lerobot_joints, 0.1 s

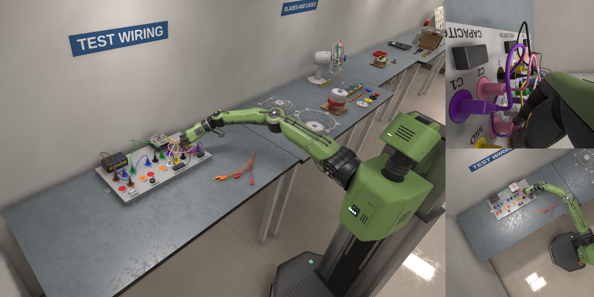R joints -30 92 45 35 39, 431 -785 67, 44 -61 -66, 85 52 8, 0, tips 11 39 123, 17 56 124, 7 44 65, -10 42 59. Torso joints 481. Base. Camera 914 315 957, -44 -66 -61, -87 49 9
{"j1.pos": -29.7, "j2.pos": 92.2, "j3.pos": 45.1, "j4.pos": 34.9, "j5.pos": 39.2, "grip.pos": 0, "thumb_x.pos": 11.5, "thumb_y.pos": 38.6, "thumb_z.pos": 122.6, "index_x.pos": 16.9, "index_y.pos": 55.5, "index_z.pos": 123.8, "middle_x.pos": 6.6, "middle_y.pos": 44.3, "middle_z.pos": 65.4, "ring_x.pos": -9.8, "ring_y.pos": 42.1, "ring_z.pos": 59.2, "t1.pos": 481.2, "forward.pos": 0.0, "left.pos": 0.0, "turn_left.pos": 0.0}

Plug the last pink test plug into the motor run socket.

{"j1.pos": -29.8, "j2.pos": 92.2, "j3.pos": 45.1, "j4.pos": 34.9, "j5.pos": 39.2, "grip.pos": 17, "thumb_x.pos": 15.9, "thumb_y.pos": 23.8, "thumb_z.pos": 124.3, "index_x.pos": 14.8, "index_y.pos": 69.4, "index_z.pos": 125.5, "middle_x.pos": 6.6, "middle_y.pos": 43.8, "middle_z.pos": 71.1, "ring_x.pos": -9.9, "ring_y.pos": 40.0, "ring_z.pos": 65.2, "t1.pos": 481.3, "forward.pos": 0.0, "left.pos": 0.0, "turn_left.pos": 0.0}
